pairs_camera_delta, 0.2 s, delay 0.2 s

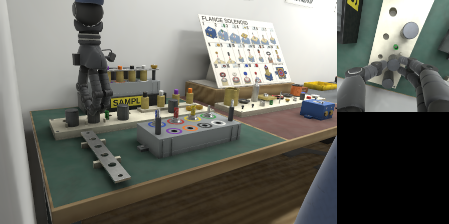R -226 -19 721, -4 96 29, 72 23 -65, 26, tips 0 -26 176, 15 23 178, -15 23 178. Base. Camera 268, 4 -96 -28

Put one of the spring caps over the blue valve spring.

position x=+6 y=-44 z=-15 rotation rx=+0.6 ry=-12.5 rz=-4.1 grip=-15 thumb thumb_x=+0 thumb_y=+9 thumb_z=-3 index index_x=+0 index_y=-7 index_z=-2 middle middle_x=+0 middle_y=-9 middle_z=-2 | base forward=+0 left=+0 turn_left=+0.0
